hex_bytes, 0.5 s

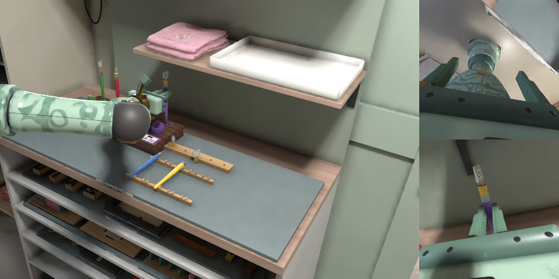R -116 572 1218, 51 9 85, 86 0 -52, 13. L -672 396 1065, 0 100 0, 99 0 -11, 110. Base. Camera 1609, 2 52 85, 100 -5 0

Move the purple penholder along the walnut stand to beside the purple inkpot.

7B08018DA800800800FFF800800800800800800000800800800
